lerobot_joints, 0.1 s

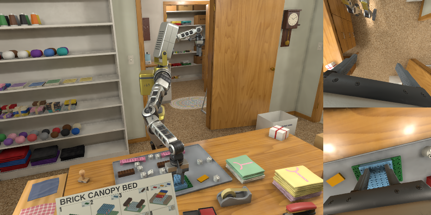R joints -35 56 45 51 -114 76 15, 101 -718 47, 0 0 -100, -96 -29 0, 43. L joints -14 138 35 81 136 -106 19, 384 343 566, 0 -1 -100, 0 100 -1, 110. Torso joints 469. Base. Camera 49 -1600 795, -1 94 -35, 100 -1 -4
{"right_j1.pos": -35.5, "right_j2.pos": 55.6, "right_j3.pos": 44.9, "right_j4.pos": 51.4, "right_j5.pos": -114.0, "right_j6.pos": 76.4, "right_j7.pos": 14.6, "right_grip.pos": 39, "left_j1.pos": -14.4, "left_j2.pos": 138.3, "left_j3.pos": 34.7, "left_j4.pos": 80.5, "left_j5.pos": 135.6, "left_j6.pos": -106.2, "left_j7.pos": 18.9, "left_grip.pos": 100, "t1.pos": 469.3, "forward.pos": 0.0, "left.pos": 0.0, "turn_left.pos": 0.0}

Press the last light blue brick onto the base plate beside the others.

{"right_j1.pos": -32.1, "right_j2.pos": 55.6, "right_j3.pos": 41.4, "right_j4.pos": 47.6, "right_j5.pos": -114.3, "right_j6.pos": 74.3, "right_j7.pos": 13.1, "right_grip.pos": 40, "left_j1.pos": -14.8, "left_j2.pos": 139.4, "left_j3.pos": 35.1, "left_j4.pos": 79.9, "left_j5.pos": 136.1, "left_j6.pos": -106.4, "left_j7.pos": 19.2, "left_grip.pos": 100, "t1.pos": 467.5, "forward.pos": 0.1, "left.pos": -0.1, "turn_left.pos": 0.0}
